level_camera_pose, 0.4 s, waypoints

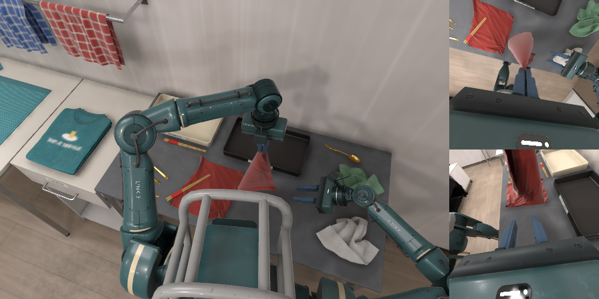R 225 923 432, -81 50 29, 34 0 94, 31. L 91 709 478, 5 100 -2, 96 -5 -29, 2. Base. Camera 1122, -2 83 56, 100 3 0
R556731358419550529534500594031 L523677369505600498596495471002 B500500500

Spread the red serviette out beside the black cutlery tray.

R555732358 L523677369502600499600498496000
